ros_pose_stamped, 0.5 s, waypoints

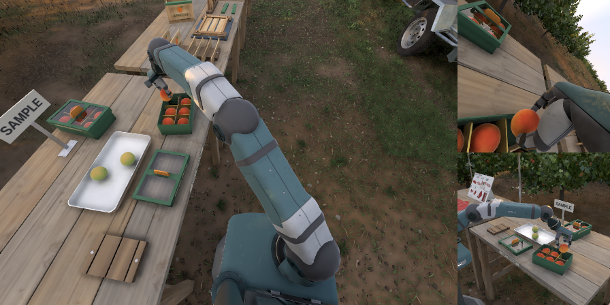R 564 564 115, 11 -7 -99, 54 84 0, 30, tips 15 13 124, 15 74 125, 6 44 65. Base. Camera 9 185 594, 53 9 -85, 17 -98 0
pose: {position: {x: 0.5642, y: 0.5641, z: 0.1152}, orientation: {x: 0.279, y: 0.958, z: -0.020, w: 0.062}}
gripper: {position: 0.0301}
thumb: {thumb_x: 0.0151, thumb_y: 0.0134, thumb_z: 0.1242}
index: {index_x: 0.0151, index_y: 0.0735, index_z: 0.1250}
middle: {middle_x: 0.0063, middle_y: 0.0436, middle_z: 0.0651}
base: {forward: 0.0000, left: 0.0000, turn_left: 0.000}

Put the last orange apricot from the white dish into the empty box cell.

pose: {position: {x: 0.5810, y: 0.5583, z: 0.1145}, orientation: {x: 0.283, y: 0.956, z: -0.023, w: 0.068}}
gripper: {position: 0.0152}
thumb: {thumb_x: 0.0153, thumb_y: 0.0209, thumb_z: 0.1234}
index: {index_x: 0.0158, index_y: 0.0665, index_z: 0.1237}
middle: {middle_x: 0.0063, middle_y: 0.0436, middle_z: 0.0650}
